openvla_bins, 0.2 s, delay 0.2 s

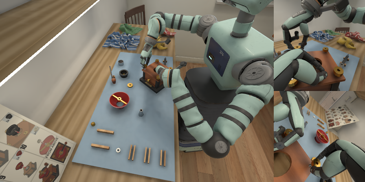R 47 -142 737, -1 66 75, -61 59 -53, 8, tips 12 25 104, 13 54 105, 5 38 53. L 155 -107 734, 46 1 89, 77 49 -41, 0, tips 15 -33 102, 14 -45 103, 5 -37 56. Camera 594, 0 -66 -76

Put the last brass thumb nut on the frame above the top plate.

128 131 130 127 129 127 0 128 128 128 128 128 128 128 128 128 128 128 128 128 128 128 8 128 128 128 128 128 128 128 128 128
